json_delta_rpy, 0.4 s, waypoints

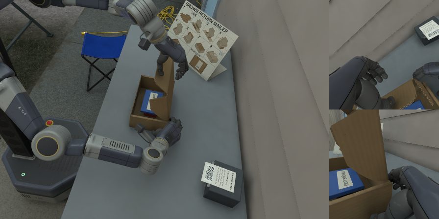R 635 -109 862, -21 66 -72, 72 60 34, 70, tips 15 4 125, 21 89 126, 4 89 125, -12 90 121, -27 92 108. L 618 -46 1089, 2 0 -100, -100 1 -2, 40, tips 15 -20 124, 21 -74 126, 4 -75 125, -12 -75 122, -28 -77 109. Base. Camera 584 -675 1663, 5 63 -77, 98 11 15

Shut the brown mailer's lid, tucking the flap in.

{"right": {"position": {"x": -0.4, "y": 0.3, "z": -0.1}, "rotation": {"roll": 0.0, "pitch": 0.0, "yaw": 0.1}, "thumb": {"thumb_x": 0.1, "thumb_y": -0.1, "thumb_z": 0.0}, "index": {"index_x": 1.0, "index_y": -1.0, "index_z": -1.0}, "middle": {"middle_x": 0.0, "middle_y": 0.2, "middle_z": 0.0}, "ring": {"ring_x": 0.0, "ring_y": -0.2, "ring_z": 0.0}, "little": {"little_x": -0.2, "little_y": 0.8, "little_z": -0.3}}, "left": {"position": {"x": -45.0, "y": 0.7, "z": -21.5}, "rotation": {"roll": -0.1, "pitch": -11.4, "yaw": 0.0}, "thumb": {"thumb_x": -0.4, "thumb_y": 0.1, "thumb_z": 0.6}, "index": {"index_x": 0.3, "index_y": -0.2, "index_z": 0.1}, "middle": {"middle_x": 0.0, "middle_y": -0.1, "middle_z": 0.0}, "ring": {"ring_x": 0.0, "ring_y": -0.1, "ring_z": 0.0}, "little": {"little_x": -0.1, "little_y": 0.2, "little_z": 0.0}}, "base": {"forward": 0.1, "left": 0.0, "turn_left": 0.0}}
